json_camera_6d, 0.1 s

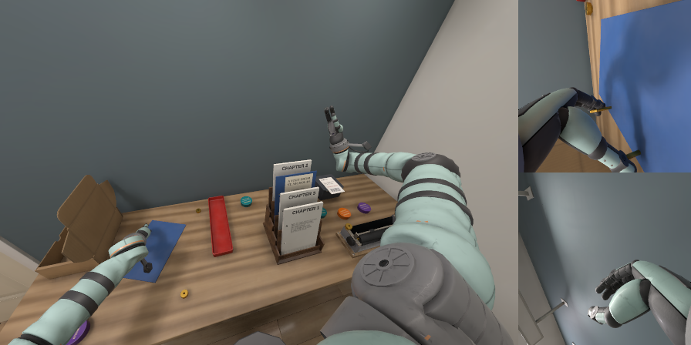R 239 -197 569, -49 -41 -77, -15 -83 54, 20, tips 13 23 104, 20 56 105, 5 56 105. L -457 257 644, -70 50 51, -13 60 -79, 81, tips 13 11 103, 18 -87 105, 3 -82 105. Base. Camera 644, 5 -79 -61
{"right": {"position": [0.239, -0.197, 0.569], "rotation": [0.857, -0.383, -0.346, -0.154, -0.829, 0.538], "gripper": 0.020, "thumb": [0.013, 0.023, 0.104], "index": [0.020, 0.056, 0.105], "middle": [0.005, 0.056, 0.105]}, "left": {"position": [-0.457, 0.257, 0.644], "rotation": [0.702, 0.619, 0.354, -0.135, 0.602, -0.787], "gripper": 0.081, "thumb": [0.013, 0.011, 0.103], "index": [0.018, -0.087, 0.105], "middle": [0.003, -0.082, 0.105]}, "base": [0.000, 0.000, 0.000]}

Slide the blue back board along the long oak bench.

{"right": {"position": [0.239, -0.197, 0.570], "rotation": [0.857, -0.383, -0.346, -0.154, -0.829, 0.538], "gripper": 0.020, "thumb": [0.013, 0.023, 0.104], "index": [0.020, 0.055, 0.105], "middle": [0.005, 0.055, 0.105]}, "left": {"position": [-0.457, 0.257, 0.644], "rotation": [0.702, 0.619, 0.353, -0.135, 0.602, -0.787], "gripper": 0.081, "thumb": [0.013, 0.008, 0.104], "index": [0.018, -0.086, 0.105], "middle": [0.003, -0.080, 0.105]}, "base": [0.000, 0.000, 0.000]}
